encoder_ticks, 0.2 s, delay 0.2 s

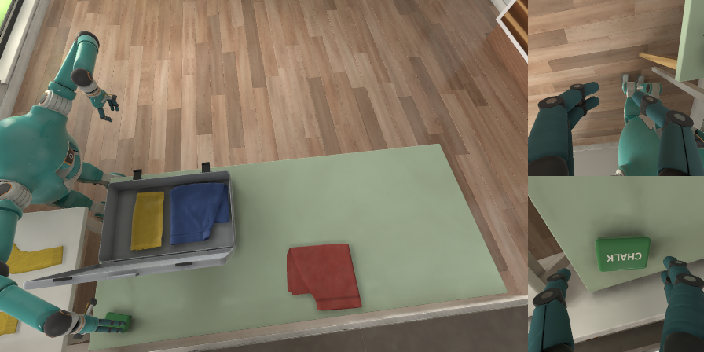R joints 119 97 -101 55 109 -78 -16, 524 -660 83, 9 -8 -99, 99 -3 9, 126, tips 0 -75 146, 12 74 147, -12 74 147. L joints 147 94 -80 132 -53 99 -18, 337 232 223, 0 1 -100, 0 -100 -1, 47, tips 0 33 146, 12 -32 147, -12 -32 147. Torso joints 341. Base. Camera 1138 -510 1269, -3 41 -91, 100 9 0
3396,3147,894,2670,3285,1156,1865,126,0,-75,146,12,74,147,-12,74,147,3725,3122,1138,3552,1443,3170,1845,47,0,33,146,12,-32,147,-12,-32,147,341,0,0,2048

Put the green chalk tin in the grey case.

3319,3088,899,2620,3324,1216,1854,124,0,-70,146,12,71,147,-12,70,148,3725,3123,1138,3553,1443,3169,1844,47,0,33,146,12,-31,147,-12,-31,147,341,0,0,2048
